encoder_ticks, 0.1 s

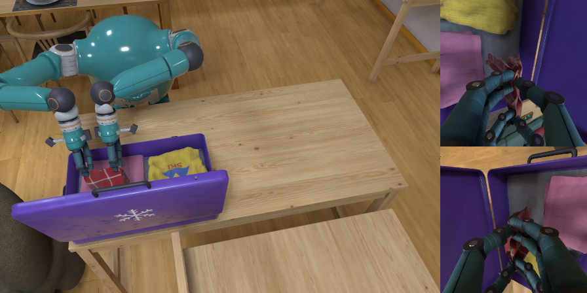R joints 129 67 -70 97 -95 87 60, 621 -152 210, 46 4 -89, -89 0 -46, 0, tips 0 -7 144, 12 2 145, -12 2 146. L joints 148 35 -92 76 -85 76 72, 619 -63 212, 47 -6 -88, 88 0 47, 0, tips 0 9 146, 12 -7 147, -12 -5 147. Torso joints 327. Base. Camera 1285 121 1097, -60 14 -79, 21 98 1
3517,2807,1251,3157,966,3041,2729,0,0,-7,144,12,2,145,-12,2,146,3736,2451,1002,2915,1078,2917,2867,0,0,9,146,12,-7,147,-12,-5,147,327,0,0,2048

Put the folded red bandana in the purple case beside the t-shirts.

3496,2812,1245,3158,923,3003,2724,0,0,21,125,12,-19,132,-12,-23,131,3724,2435,988,2901,1038,2886,2876,0,0,-23,124,12,19,132,-12,21,132,327,0,0,2048
